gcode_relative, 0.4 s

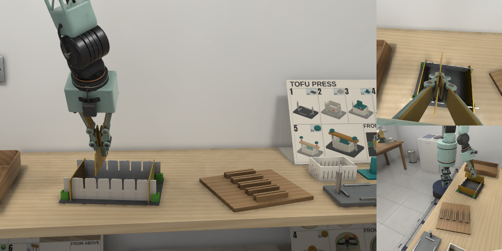R 107 -794 131, 35 -32 -88, -67 -74 0, 2. Base. Camera -1032 -111 553, 72 -64 -26, -66 -75 2

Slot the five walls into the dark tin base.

G91 G1 X0.0 Y0.1 Z-12.7 A0.0 B0.0 C0.0 S0.0
